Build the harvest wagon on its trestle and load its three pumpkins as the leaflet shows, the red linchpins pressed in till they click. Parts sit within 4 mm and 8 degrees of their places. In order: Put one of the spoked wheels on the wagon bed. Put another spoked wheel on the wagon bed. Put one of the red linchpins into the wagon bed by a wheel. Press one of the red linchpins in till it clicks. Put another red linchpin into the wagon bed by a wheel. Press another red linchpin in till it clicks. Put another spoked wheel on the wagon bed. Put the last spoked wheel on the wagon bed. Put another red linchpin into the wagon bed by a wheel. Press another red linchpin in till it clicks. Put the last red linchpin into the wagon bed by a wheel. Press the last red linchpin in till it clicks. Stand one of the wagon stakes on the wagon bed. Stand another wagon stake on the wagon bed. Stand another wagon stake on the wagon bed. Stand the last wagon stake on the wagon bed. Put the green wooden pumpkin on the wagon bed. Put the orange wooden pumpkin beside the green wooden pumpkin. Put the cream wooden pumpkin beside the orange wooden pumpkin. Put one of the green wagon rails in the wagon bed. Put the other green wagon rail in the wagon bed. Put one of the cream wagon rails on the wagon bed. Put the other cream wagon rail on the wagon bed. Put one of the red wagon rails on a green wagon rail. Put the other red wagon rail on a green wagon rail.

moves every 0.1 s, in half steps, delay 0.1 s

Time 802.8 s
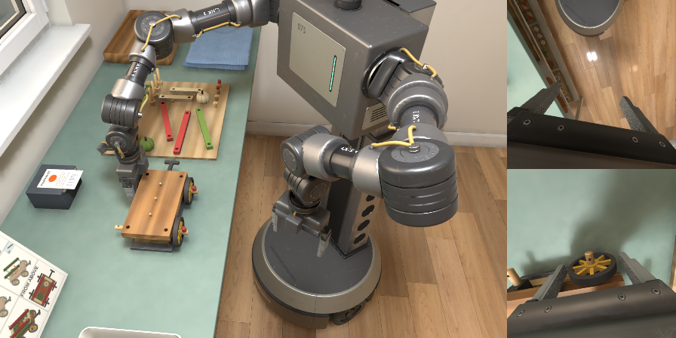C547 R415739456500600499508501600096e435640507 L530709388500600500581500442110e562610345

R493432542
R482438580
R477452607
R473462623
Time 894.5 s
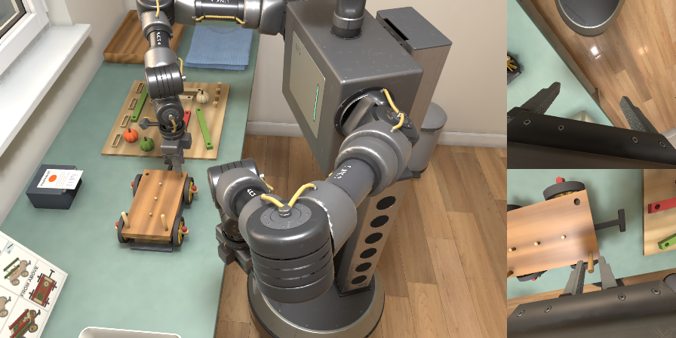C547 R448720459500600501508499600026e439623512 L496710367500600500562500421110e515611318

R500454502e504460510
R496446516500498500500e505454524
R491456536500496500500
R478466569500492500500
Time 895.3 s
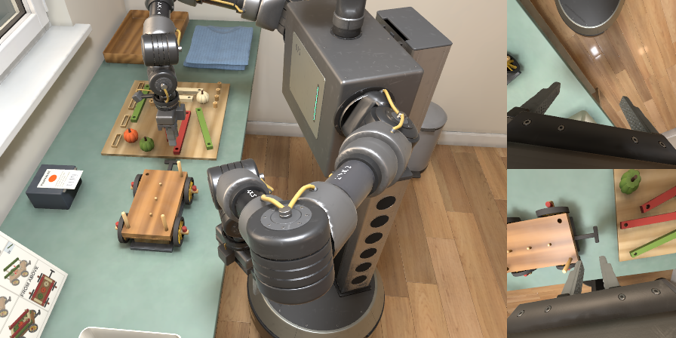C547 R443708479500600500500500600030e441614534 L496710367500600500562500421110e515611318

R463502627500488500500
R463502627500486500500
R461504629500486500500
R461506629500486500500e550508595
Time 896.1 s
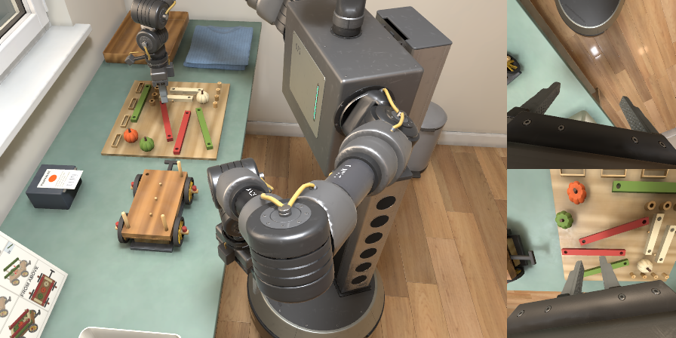C547 R427710531501600500481500598030e459617578 L496710367500600500562500421110e515611318

R463510627502486500500
R463510627502486500500
R461510627502486502500
R461512627500486502500
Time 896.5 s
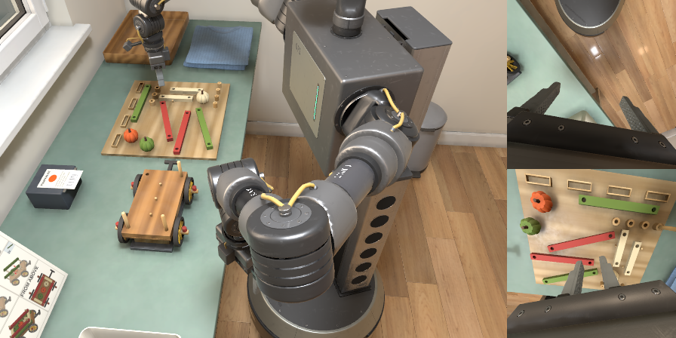C547 R420712558501600499471501596030e467620588 L496710367500600500562500421110e515611318

R461514625502488500500
R461518625502488500500e492530498
R461520623502486502500
R465528613502486502500
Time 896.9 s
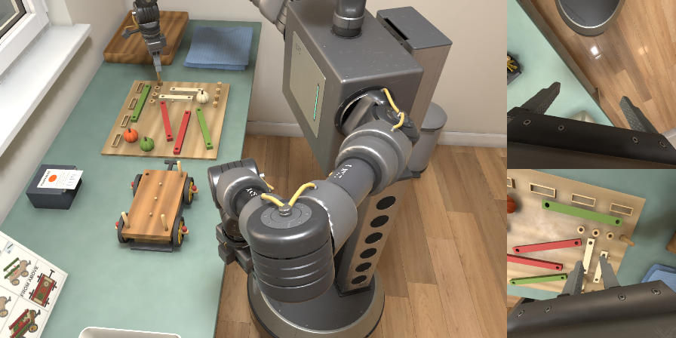C547 R412715584501600499462501593030e468624590 L496710367500600500562500421110e515611318

R468532595502488502500
R478536559e467544467
R487536528e479544479
R496526506
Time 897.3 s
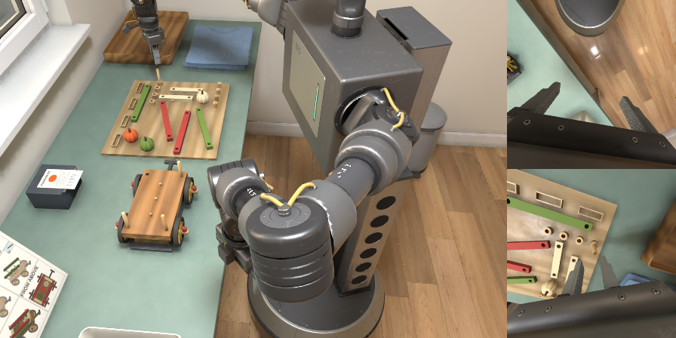C547 R407721604500600499455501589030e462631584 L496710367500600500562500421110e515611318

R498510500500498500500
hold
hold
hold
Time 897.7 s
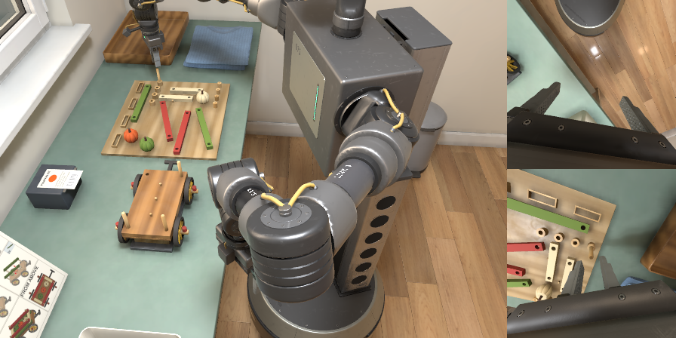C547 R406724605500600499455501589030e461635583 L496710367500600500562500421110e515611318

hold
hold
R500500498
hold
hold
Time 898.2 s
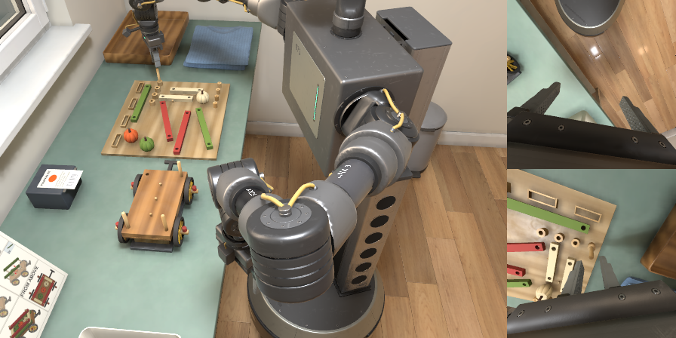C547 R406724604500600499455501589030e461635583 L496710367500600500562500421110e515611318

hold
R498514500
R498530500502500502500
R498540500
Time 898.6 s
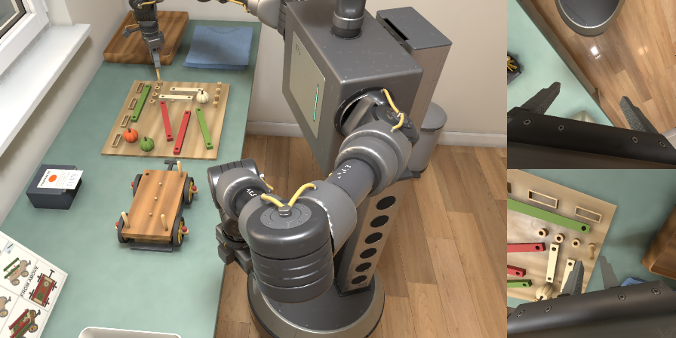C547 R406725604500600499455501589030e460636582 L496710367500600500562500421110e515611318

R500540502
R500536500
R500530500
hold
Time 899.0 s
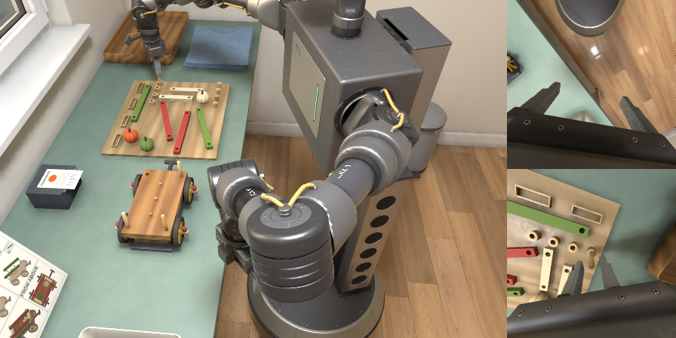C547 R406733604500600500455500589030e460641581 L496710367500600500562500421110e515611318

R500506500
R500500500500500500500
R500500500500500500470
hold
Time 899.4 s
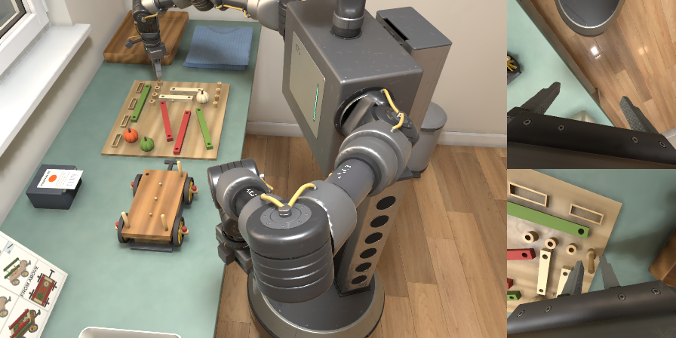C547 R406736604500600500455500589030e459642581 L496710367500600500562500421110e515611318

hold
hold
hold
hold
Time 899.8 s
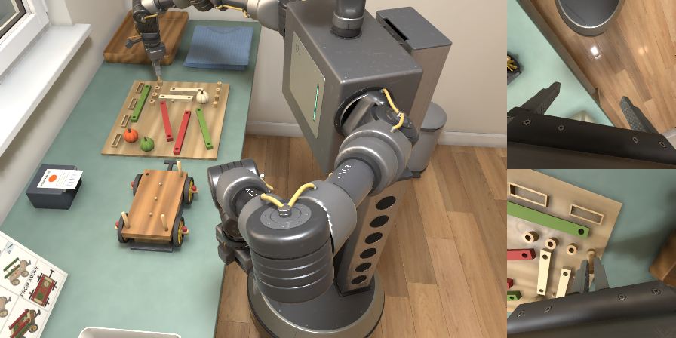C547 R406736604500600500455500589009e459642581 L496710367500600500562500421110e515611318

hold
hold
R500476500
R502454494
R505446470
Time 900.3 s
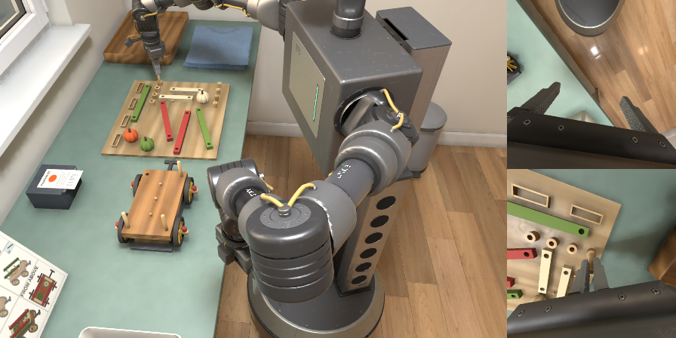C547 R405733604500600500455500589009e459641581 L496710367500600500562500421110e515611318

R509450442
R512456406
R515462384
R515468370498502498500
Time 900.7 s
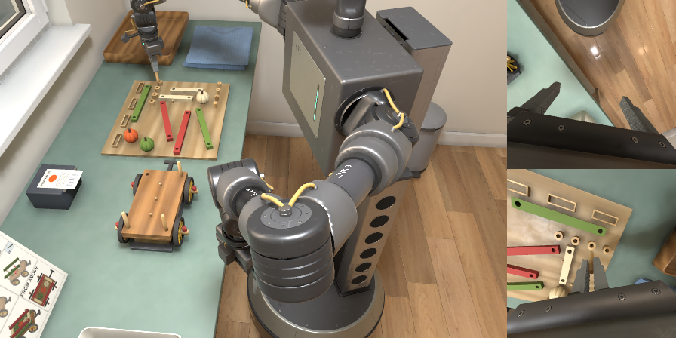C547 R407723590499600501455499589009e464633587 L496710367500600500562500421110e515611318

R515472366498502498500
R517476364e481482478
R517478364e475478471
R517480366e465474457
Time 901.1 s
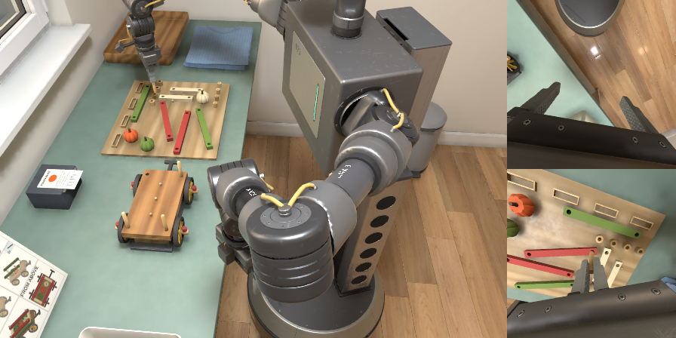C547 R410717563499600501455499589009e464629586 L496710367500600500562500421110e515611318

R517482364e459474447
R515482366e457478441
R517484364e454470427
R517484366e454470419
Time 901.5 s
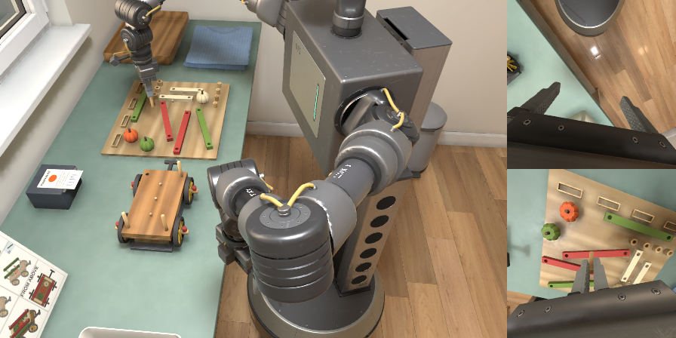C547 R413713536500600500456499590009e456624576 L496710367500600500562500421110e515611318

R517484366
R517484366
R517486366498502500500e460490401
R517488366e467474391
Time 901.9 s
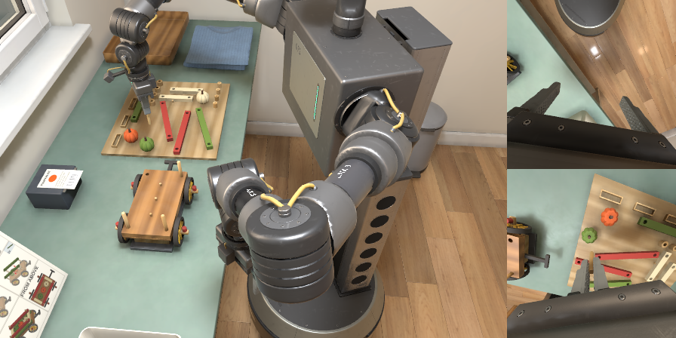C547 R417710508500600500456500590009e447620559 L496710367500600500562500421110e515611318

R517488364e473472385
R517490366
R517494368500500500500
R515502378
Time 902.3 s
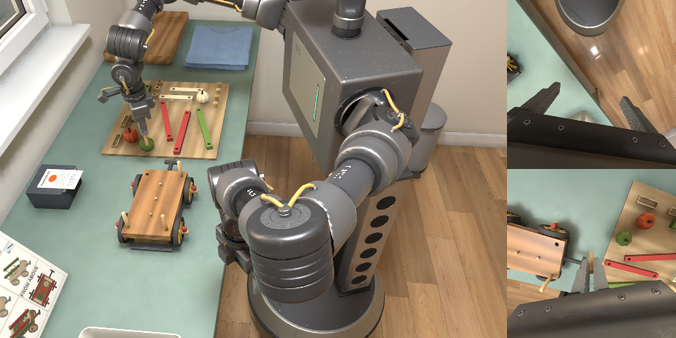C547 R420708481500600500456500590009e441615536 L496710367500600500562500421110e515611318

R513512392
R508524426
R505530462
R502522490
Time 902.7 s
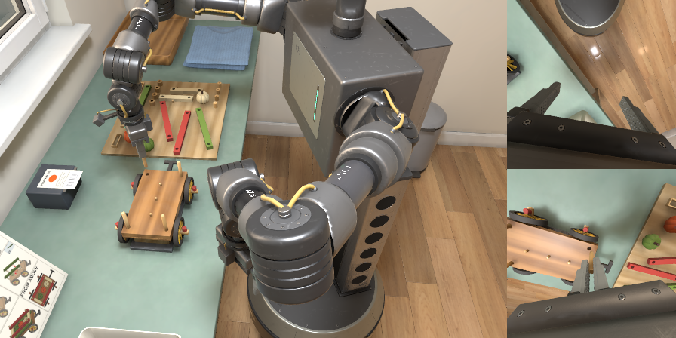C547 R422711461500600500456500590009e439618516 L496710367500600500562500421110e515611318

hold
hold
R500500500
hold
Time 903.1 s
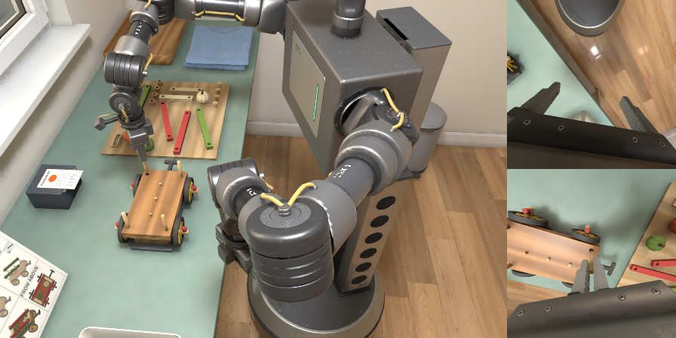C547 R422713461500600500456500590009e439620515 L496710367500600500562500421110e515611318

R500506500
R500516502
R500524500
R500522500
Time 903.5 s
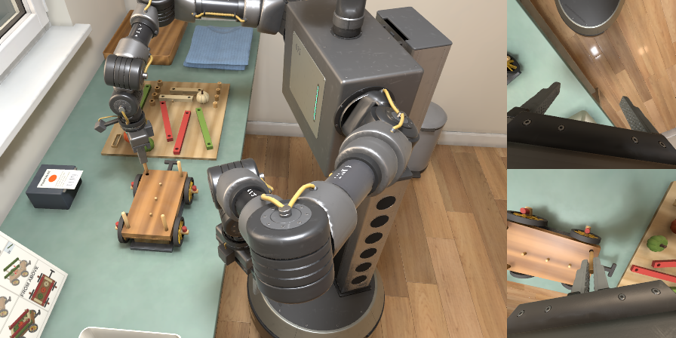C547 R422716461500600500456500590009e439621515 L496710367500600500562500421110e515611318

R500516498
R500508500
hold
hold
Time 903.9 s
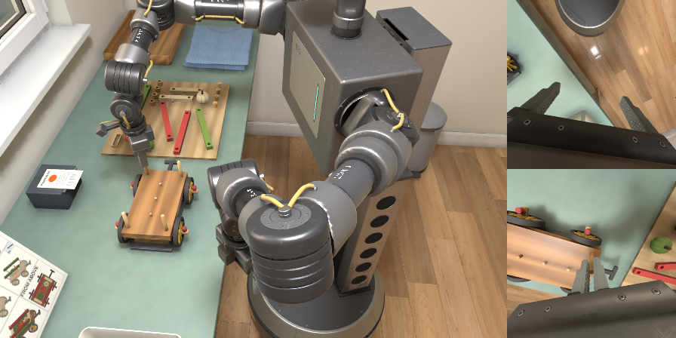C547 R422718461500600500456500590009e438624514 L496710367500600500562500421110e515611318

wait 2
R500510500
R500518500
R502516500
hold
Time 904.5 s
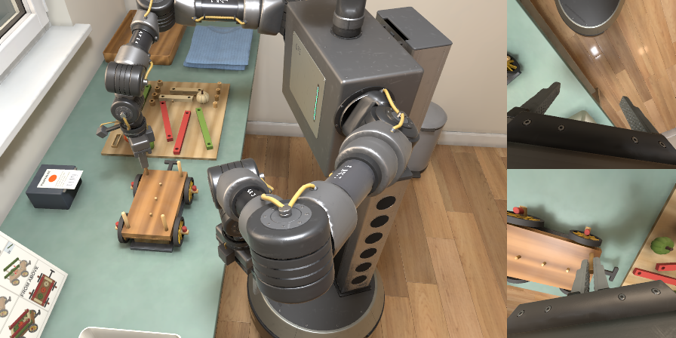C547 R422720461500600500456500590009e438625514 L496710367500600500562500421110e515611318

hold
R500502500500500500517
hold
hold
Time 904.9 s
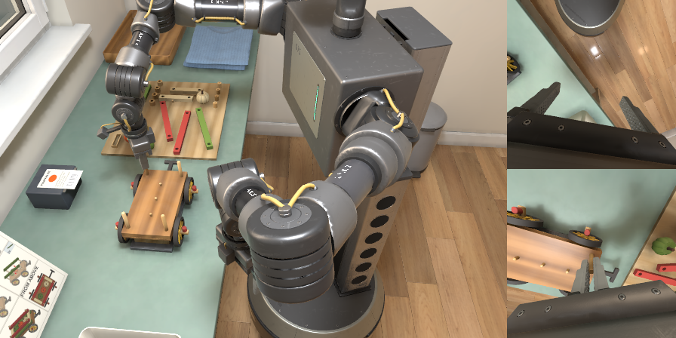C547 R422721461500600500456500590009e438625514 L496710367500600500562500421110e515611318

hold
hold
hold
R500476502
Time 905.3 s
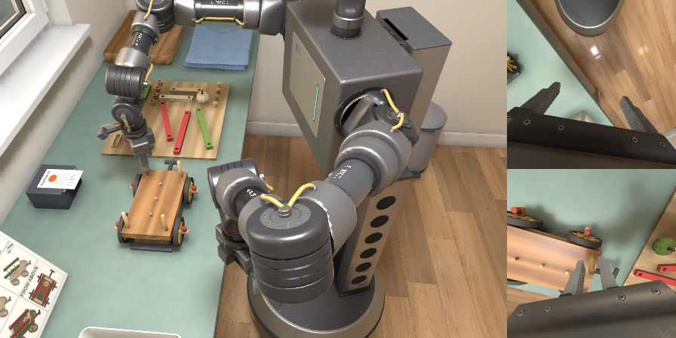C547 R422721461500600500456500590026e438626514 L496710367500600500562500421110e515611318

R500452504
R498440514500492500500
R493448532500480500500
R482466566500460500500e507458558
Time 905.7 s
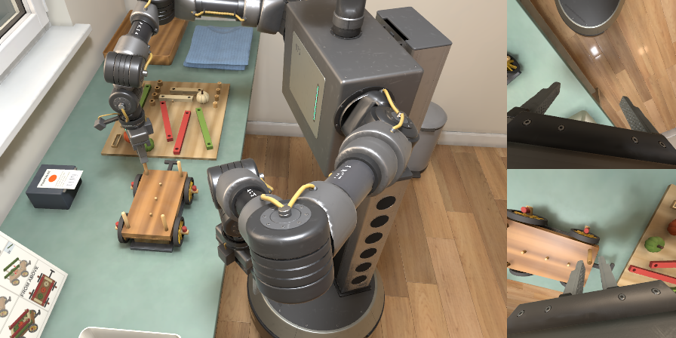C547 R422712463499600500453500588026e439621516 L496710367500600500562500421110e515611318

R476488597500442498540
R473508617500430498500
R471520623500426500500
R471532621500424500500
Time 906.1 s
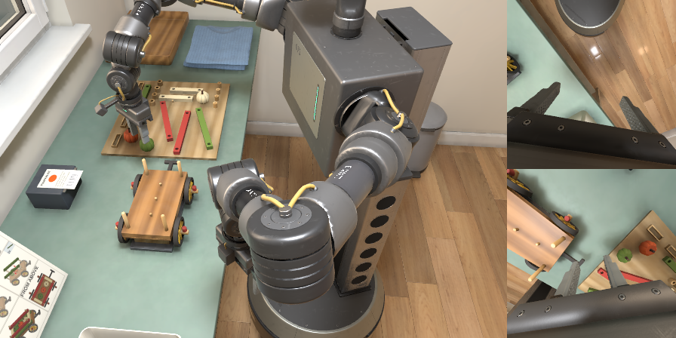C547 R417710483500600500421500561051e440615530 L496710367500600500562500421110e515611318

R471542615500426500500
R475562599500436500500e508542566
R480574580500452500500e503558546
R489572548500472500500e499560526
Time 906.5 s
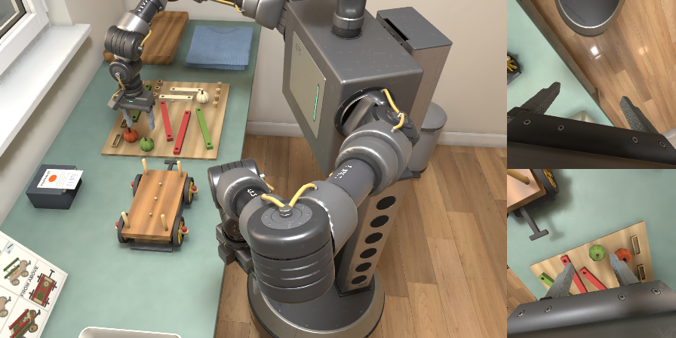C547 R412721505500600500402500518066e443619547 L496710367500600500562500421110e515611318

R495558520500488500500e498550510
R500532502e498532502
hold
hold
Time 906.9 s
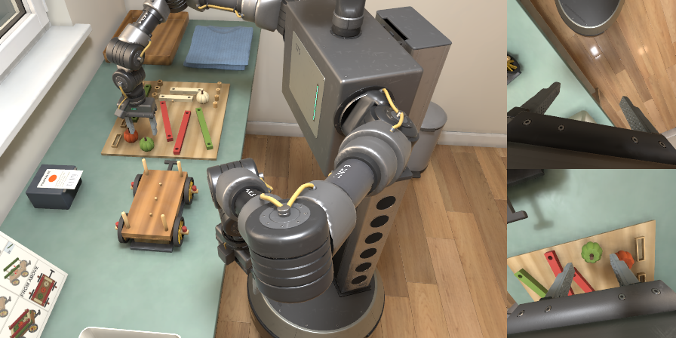C547 R410731509501600499400501509066e442629550 L496710367500600500562500421110e515611318

R502500500
hold
hold
R500518500502498500500
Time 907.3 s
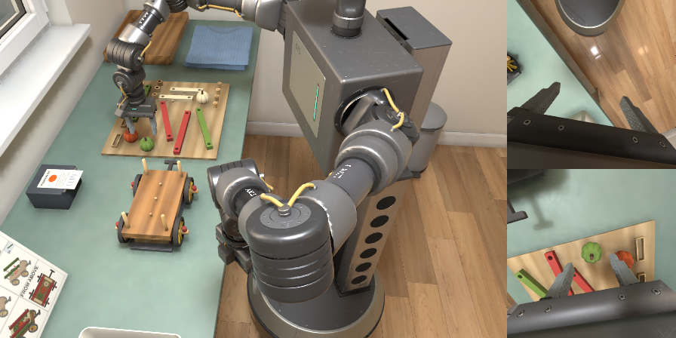C547 R411731509501600499400501509066e442629550 L496710367500600500562500421110e515611318

R500536500502498502500
R502548500
R500548500
R500546500
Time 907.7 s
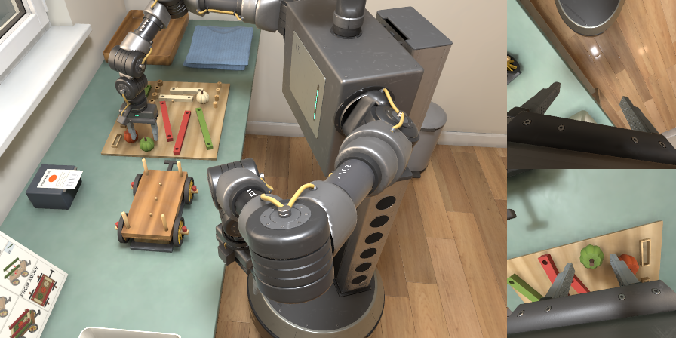C547 R411738509500600500400500508066e442633549 L496710367500600500562500421110e515611318

R500540500
R500524500
hold
hold
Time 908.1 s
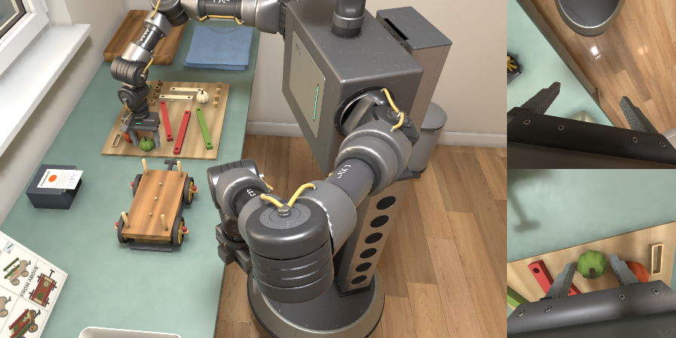C547 R411745509500600500400500508066e441638547 L496710367500600500562500421110e515611318

R500498500500500500460
R500500500500500500460
R500500500500500500460
R500500500500500500460
R500500500500500500490
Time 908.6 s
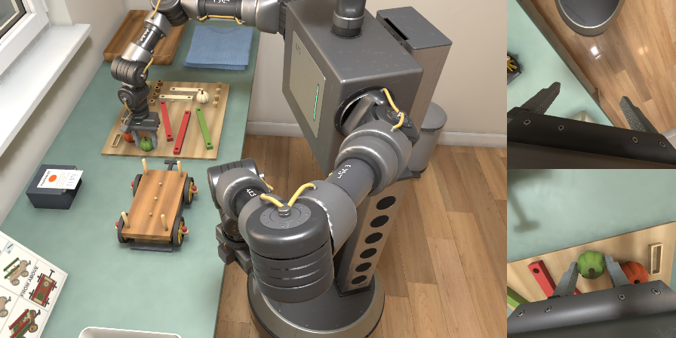C547 R411745509500600500400500508048e441638547 L496710367500600500562500421110e515611318

R500500500500500500490
R500500500500500500490
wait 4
R500476500
R500450498
R502418490
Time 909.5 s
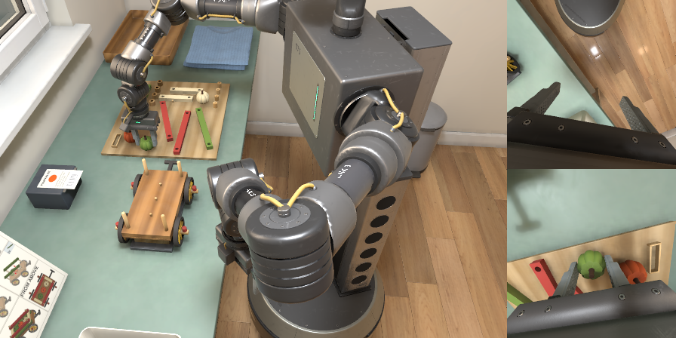C547 R410742509500600500400500508048e441637548 L496710367500600500562500421110e515611318

R508402480
R511394458
R516398438
R520412418e495442452
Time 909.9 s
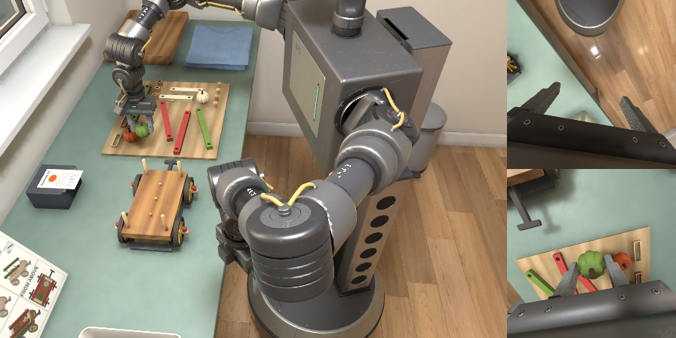C547 R412722503499600500400499508048e442626549 L496710367500600500562500421110e515611318

R524426405e494448436
R529444395
R529456389
R529468385
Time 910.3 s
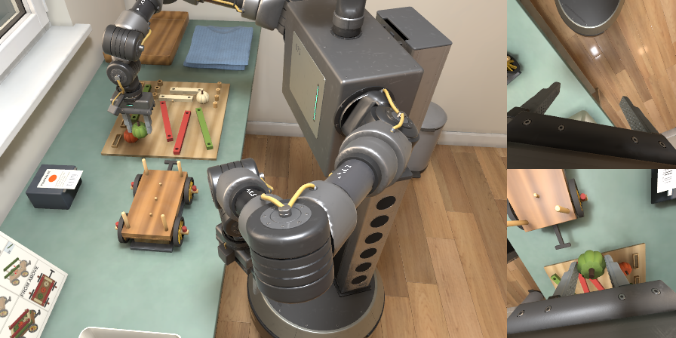C547 R417708483500600501400500508048e441616536 L496710367500600500562500421110e515611318

R529476383
R531484381498498500500
R531490379
R533496379
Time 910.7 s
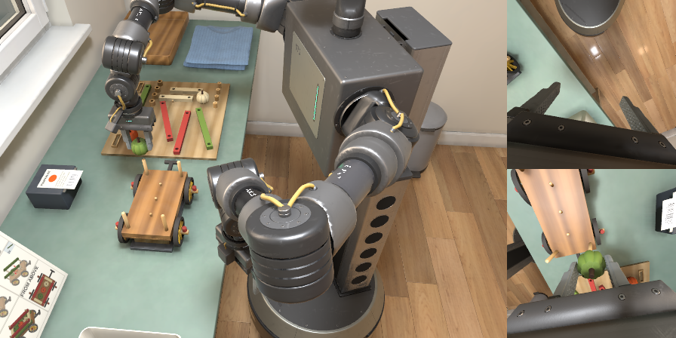C547 R423704459500600500400500508048e440613517 L496710367500600500562500421110e515611318

R531502381
R531514383
R531528387
R524550405
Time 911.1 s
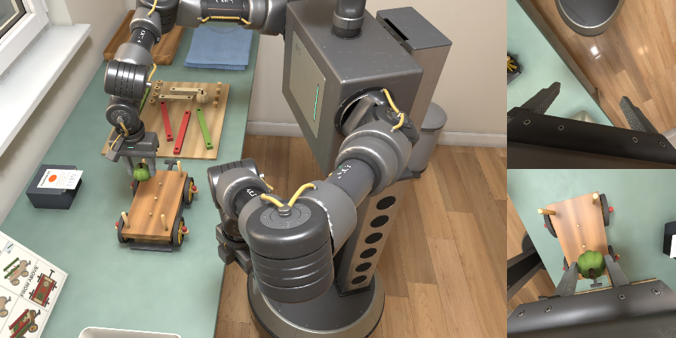C547 R429705435500600500400500508048e444616494 L496710367500600500562500421110e515611318

R518568426
R509566460
R502552486
R498530502
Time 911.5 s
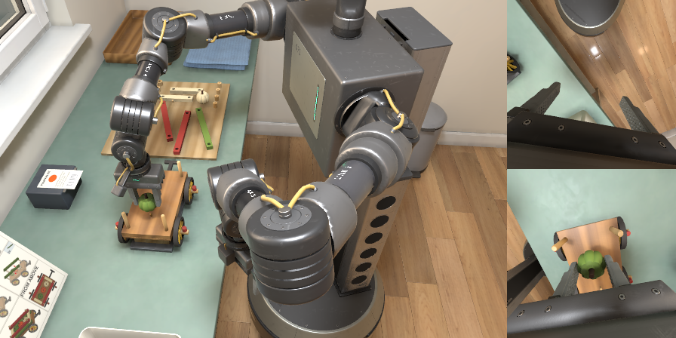C547 R433717421500600500400500507048e449625477 L496710367500600500562500421110e515611318

hold
hold
hold
R500508498
